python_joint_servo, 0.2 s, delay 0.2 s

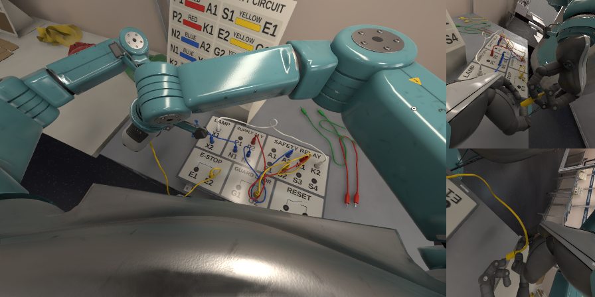R joints 94 -11 -93 101 64 -54 -36, 316 235 1014, 62 32 -72, -69 66 -30, 0, tips 17 36 107, 22 53 109, 7 45 63. L joints 70 47 -69 87 123 -108 -13, 332 235 997, -87 18 -46, -1 93 37, 10, tips 17 -29 106, 18 -65 108, 6 -44 73. Torso joints 319. Base. Camera 125 9 1354, 44 6 -90, 14 -99 0
right.servo_j([1.644, -0.197, -1.616, 1.761, 1.110, -0.937, -0.620])
right.gripper.move(0.000)
right.move_thumb(0.017, 0.036, 0.107)
right.move_index(0.022, 0.053, 0.109)
right.move_middle(0.007, 0.045, 0.063)
left.servo_j([1.219, 0.825, -1.208, 1.512, 2.152, -1.882, -0.231])
left.gripper.move(0.010)
left.move_thumb(0.017, -0.029, 0.106)
left.move_index(0.018, -0.065, 0.108)
left.move_middle(0.006, -0.044, 0.073)
torso.move(0.319)
base.move(0.000, 0.000, 0.000)

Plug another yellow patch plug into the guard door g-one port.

right.servo_j([1.658, -0.133, -1.583, 1.804, 1.257, -0.929, -0.746])
right.move_thumb(0.019, 0.044, 0.102)
right.move_index(0.020, 0.044, 0.103)
left.servo_j([1.314, 0.843, -1.238, 1.411, 2.159, -1.826, -0.316])
left.move_thumb(0.018, -0.029, 0.106)
left.move_index(0.017, -0.065, 0.108)
left.move_middle(0.006, -0.044, 0.074)
